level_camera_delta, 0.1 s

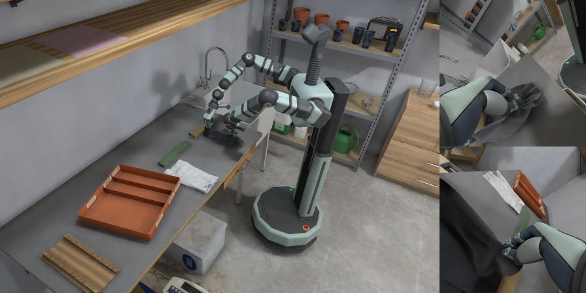R -30 1089 1569, 0 100 -1, -59 -1 -81, 0, tips 14 33 104, 19 43 106, 4 41 105, -11 38 103. L 126 1092 1483, 2 100 0, -33 1 -94, 0, tips 8 -37 103, 17 -38 104, 1 -45 106, -10 -37 101. Base. Camera 2039, 2 62 78, 100 -3 0

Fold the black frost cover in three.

R489517483500500500501t504535479i496475486m501489494r500500500 L490517483500500500500t511467478i498518490m504512494r501502499 B500500500
